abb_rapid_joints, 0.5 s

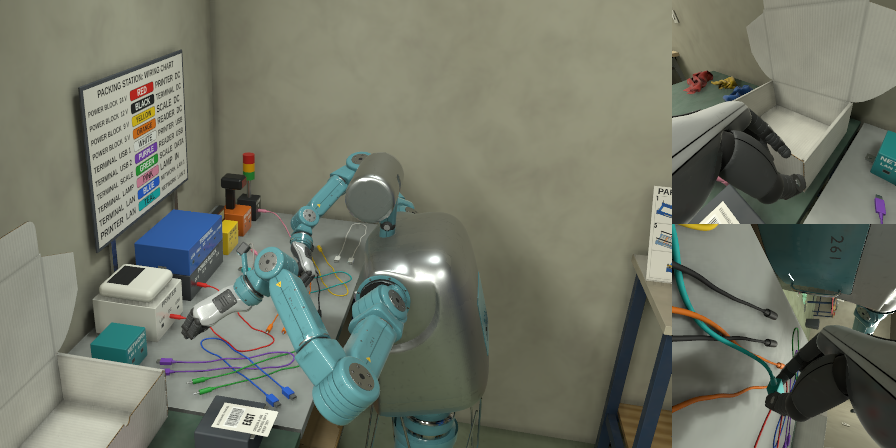R joints -45 122 53 132 -38 28 58, 417 -86 49, 47 53 -70, -76 65 -2, 5, tips 14 33 124, 15 61 125, 7 44 64. L joints 152 91 -98 135 71 -95 109, 478 400 213, 50 -28 -82, -50 -86 0, 14, tips 15 -26 124, 15 -68 126, 7 -43 74. Torso joints 144. Base. Camera -7 1522 974, 17 -90 -40, -98 -20 4
T_ROB_R: MoveAbsJ [-44.8,121.6,52.9,132.4,-37.5,28.4,57.7], vmax, fine, tool0;
T_ROB_R: g_MoveTo 4.7;
T_ROB_R: Set_thumb [14.4,33.0,124.4];
T_ROB_R: Set_index [15.5,60.9,125.2];
T_ROB_R: Set_middle [6.7,44.5,63.7];
T_ROB_L: MoveAbsJ [152.2,91.5,-98.4,135.1,70.7,-94.9,108.6], vmax, fine, tool0;
T_ROB_L: g_MoveTo 14.5;
T_ROB_L: Set_thumb [14.9,-26.0,124.2];
T_ROB_L: Set_index [14.9,-67.5,125.5];
T_ROB_L: Set_middle [6.7,-43.4,73.8];
Set_torso [143.6];
Set_base [0.0,0.0,0.0];

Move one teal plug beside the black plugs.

T_ROB_R: MoveAbsJ [-53.2,132.6,62.9,133.7,-33.9,35.2,48.9], vmax, fine, tool0;
T_ROB_R: g_MoveTo 0.0;
T_ROB_R: Set_thumb [15.4,39.0,123.1];
T_ROB_R: Set_index [15.9,55.0,123.4];
T_ROB_R: Set_middle [6.7,44.3,64.2];
T_ROB_L: MoveAbsJ [152.3,91.5,-98.3,135.1,70.7,-94.9,108.6], vmax, fine, tool0;
T_ROB_L: g_MoveTo 14.7;
T_ROB_L: Set_thumb [15.3,-25.7,124.6];
T_ROB_L: Set_index [15.4,-67.6,125.7];
T_ROB_L: Set_middle [6.6,-43.5,73.9];
